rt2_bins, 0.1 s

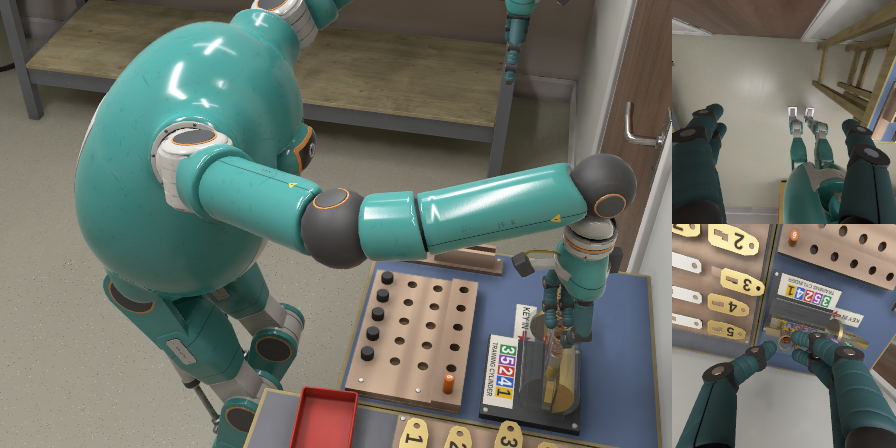R 610 -368 149, -1 3 -100, -32 95 3, 16, tips 0 -17 146, 12 16 147, -12 16 147. L 495 223 203, 0 0 -100, 0 -100 0, 126, tips 0 75 145, 12 -74 147, -12 -74 147. Base. Camera 492 -1180 974, -17 74 -65, 98 22 0

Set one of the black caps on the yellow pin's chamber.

0 126 129 130 128 128 128 217 128 126 128 128 130 128 128 130 128 128 128 128 128 128 128 0 128 128 128 128 128 128 128 128 128 128 128 128
